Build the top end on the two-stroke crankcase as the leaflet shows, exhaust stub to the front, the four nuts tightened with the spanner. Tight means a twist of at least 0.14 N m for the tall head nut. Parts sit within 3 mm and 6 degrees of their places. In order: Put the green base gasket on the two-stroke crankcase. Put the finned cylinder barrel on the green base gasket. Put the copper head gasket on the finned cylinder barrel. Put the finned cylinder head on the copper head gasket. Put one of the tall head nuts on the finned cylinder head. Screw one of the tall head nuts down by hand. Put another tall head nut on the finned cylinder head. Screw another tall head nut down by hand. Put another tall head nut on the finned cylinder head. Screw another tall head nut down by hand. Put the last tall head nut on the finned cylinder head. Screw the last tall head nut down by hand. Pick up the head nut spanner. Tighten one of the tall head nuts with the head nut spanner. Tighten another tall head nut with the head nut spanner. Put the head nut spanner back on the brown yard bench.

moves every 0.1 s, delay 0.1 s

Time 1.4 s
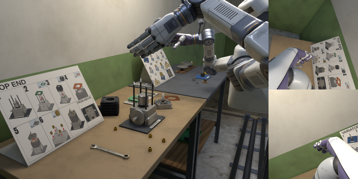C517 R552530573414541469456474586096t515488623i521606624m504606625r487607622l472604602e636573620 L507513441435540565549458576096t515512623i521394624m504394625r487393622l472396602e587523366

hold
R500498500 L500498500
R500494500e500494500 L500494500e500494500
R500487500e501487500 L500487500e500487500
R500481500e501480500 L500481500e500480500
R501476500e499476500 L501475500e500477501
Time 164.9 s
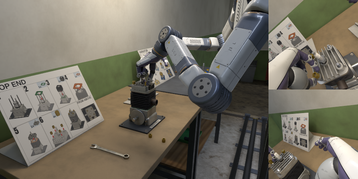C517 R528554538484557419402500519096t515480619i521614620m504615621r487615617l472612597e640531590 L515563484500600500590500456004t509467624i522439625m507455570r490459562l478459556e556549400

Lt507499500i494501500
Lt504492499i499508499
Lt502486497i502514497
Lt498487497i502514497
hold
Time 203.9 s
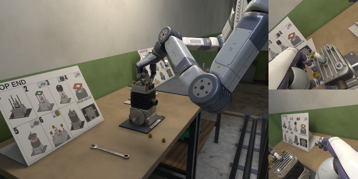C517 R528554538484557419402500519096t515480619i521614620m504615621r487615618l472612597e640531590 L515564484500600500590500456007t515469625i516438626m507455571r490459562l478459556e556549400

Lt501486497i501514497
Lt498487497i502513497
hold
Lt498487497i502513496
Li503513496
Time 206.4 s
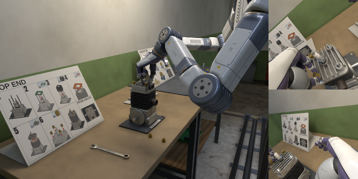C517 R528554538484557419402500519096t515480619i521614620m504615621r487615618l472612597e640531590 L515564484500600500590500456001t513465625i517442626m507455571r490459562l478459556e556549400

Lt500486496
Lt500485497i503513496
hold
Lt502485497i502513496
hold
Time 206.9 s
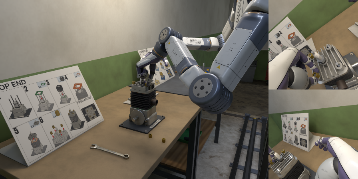C517 R528554538484557419402500519096t515480619i521614620m504615621r487615618l472612597e640531590 L516564484500600500590500456000t508462625i522444626m507455571r490459562l478459556e556549400

Lt496498499i503501499
Lt495501500i504499500
Lt496502500i503498500
Lt501505500i500496500
Lt507506500i494494500
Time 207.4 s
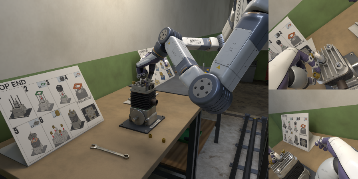C517 R528554538484557419402500519096t515480619i521614620m504615621r487615618l472612597e640531590 L515564484500600500590500456000t503463625i527443625m507455571r490459562l478459556e556549400

Lt511506500i490494500
Lt510503500i490497500
Lt506498499i495503499
Lt503491498i499510498
Lt502486497i502514497
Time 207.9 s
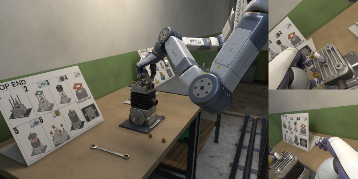C517 R528554538484557419402500519096t515480619i521614620m504615621r487615618l472612597e640531590 L515564484500600500590500456003t515466624i516441625m507455571r490459562l478459556e556549400

Lt498487497i502513497
hold
hold
Lt499487496i503513495
Lt500486496
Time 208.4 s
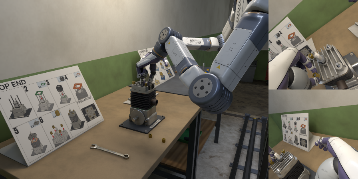C517 R528554538484557419402500519096t515480619i521614620m504615621r487615618l472612597e640531590 L515564484500600500590500456001t512465625i516442626m507455571r490459562l478459556e556549400

Li504513496
Lt501485497
Li502513496
Li500513496
Lt497497500i502502500
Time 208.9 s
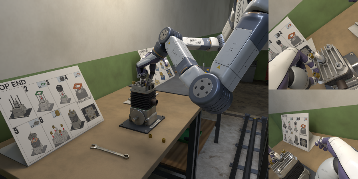C517 R528554538484557419402500519096t515480619i521614620m504615621r487615618l472612597e640531590 L515564484500600500590500456000t508462625i523445626m507455571r490459562l478459556e556549400

Lt495500500i504500500
Lt495501499i504498499
Lt499503499i502497499
Lt504506500i496494500
Lt510507500i491494500
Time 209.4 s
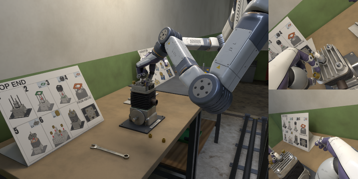C517 R528554538484557419402500519096t515480619i521614620m504615621r487615618l472612597e640531590 L515564484500600500590500456001t504464624i526442625m507455571r490459562l478459556e556549400

Lt511505500i489495500
Lt508500500i493500500
Lt504493499i498507499
Lt502487497i501513497
Lt501486497i502514497
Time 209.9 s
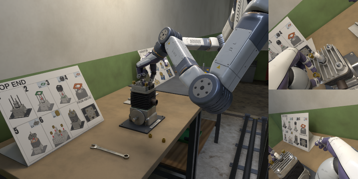C517 R528554538484557419402500519096t515480619i521614620m504615621r487615618l472612597e640531590 L515564484500600500590500456002t515466624i516441625m507455571r490459562l478459556e556549400

Lt498488497i502513496
Lt498488497
Lt498487496i503513495
hold
Lt499486497i503513496
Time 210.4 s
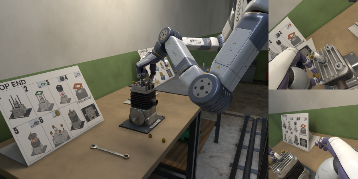C517 R528554538484557419402500519096t515480619i521614620m504615621r487615618l472612597e640531590 L515564484500600500590500456001t512465625i517442625m507455571r490459562l478459556e556549400

Lt500485497i503513496
hold
Lt501485497i502514496
hold
Lt500492498i500508497
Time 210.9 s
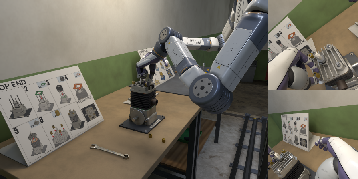C517 R528554538484557419402500519096t515480619i521614620m504615621r487615618l472612597e640531590 L515564484500600500590500457000t510463626i523444626m507455571r490459562l478459556e556549400

Lt496497499i502502499
Lt493500499i504499499
Lt495501499i502498499
Lt501504499i498495499
Lt507506500i493494500
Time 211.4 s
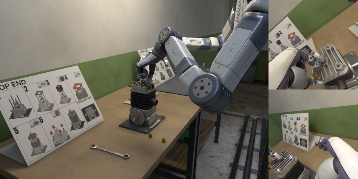C517 R528554538484557419402500519096t515480619i521614620m504615621r487615618l472612597e640531590 L515564484500600500590500456000t504464625i526442625m507455571r490459562l478459556e556549400

Lt510505500i491495500
Lt499499500i500501500
Lt502500500i498500500m500501502r500500502l500501501
Lt503501499i496499500m499501504r500501503l501502503
Ll500501502
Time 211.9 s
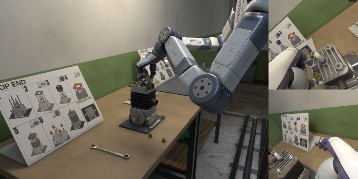C517 R528554538484557419402500519096t515480619i521614620m504615621r487615617l472612597e640531590 L515564484500600500590500456005t512467625i519438625m507456572r490460564l478460557e556549400

Lt504505500i497495500r500500502l500500502
Li499496500l500500502
Lr500500501l501500501
hold
L500493499t500501500
L502481497l500501500
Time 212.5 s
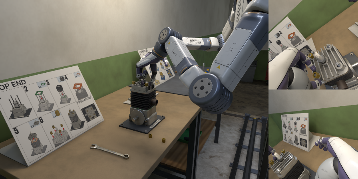C517 R528554538484557419402500519096t515480619i521614620m504615621r487615618l472612597e640531590 L515564484500600500590500456012t515472625i515434625m506456575r490460566l479460559e556549400

L506470488500501500500
L513466474500503500500
L515471467499507500500
L513482471499514500500
L510492478500519499500
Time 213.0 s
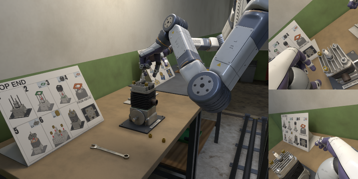C517 R528554538484557419402500519096t515480619i521614620m504615621r487615617l472612597e640531590 L520550474500600500587500451012t515473624i515434625m506456575r490460566l479461559e554545391

L507498485500521499500
L505500489500521500500
L505500490500521500500
L505501489500521500500
L505500489500520500500
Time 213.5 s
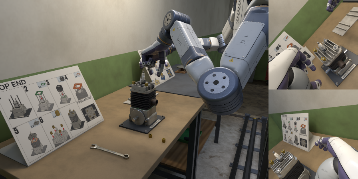C517 R528554538484557419402500519096t515480619i521614620m504615621r487615618l472612597e640531590 L523549467500600500563500423012t515473624i515434625m506456575r490460566l479461559e556539377

L505500489500521500500
L505500489500521499500
L505503488500521499500
L505508487500520500500
L506522486500517500500
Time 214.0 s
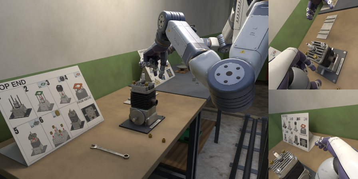C517 R528554538484557419402500519096t515480619i521614620m504615621r487615617l472612597e640531590 L526550462500600499532499405012t515473624i515434625m506456575r490460566l479461559e557533367

L507540486500512500500
L507554486500507499500
L506559487
L506560488
L506560489
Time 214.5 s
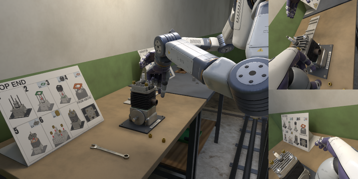C517 R528554538484557419402500519096t515480619i521614620m504615621r487615617l472612597e640531590 L529572455500600499517499401012t515473624i515434625m506456575r490460566l479461559e569533359

L505557489
L505555490
L504548491
L504540493
L503526495
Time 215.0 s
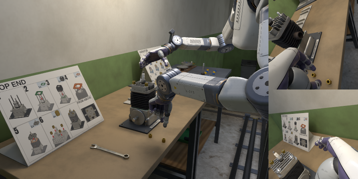C517 R528554538484557419402500519096t515480619i521614620m504615621r487615617l472612597e640531590 L531599450500600499517499401012t515473624i515434625m506456575r490460566l479461559e577537359

L502513497
L500503499
hold
hold
L500510500
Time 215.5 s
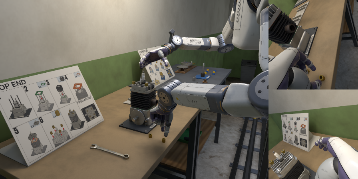C517 R528554538484557419402500519096t515480619i521614620m504615621r487615617l472612597e640531590 L532604449500600500517499401012t515473624i515434625m506456575r490460566l479461559e578538359

L500519500501501501500
L500522500
L500518500500501500500
L500511500
L500504500
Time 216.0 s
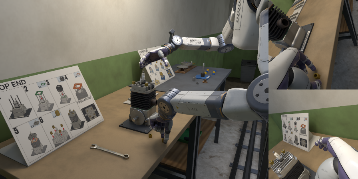C517 R528554538484557419402500519096t515480619i521614620m504615621r487615618l472612597e640531590 L532613449500600500516500401012t515473624i515434625m506456575r490460566l479461559e578540361

hold
hold
Lt500495500i500504500
hold
Lt500495500i500504500
Lt500495500i500504500
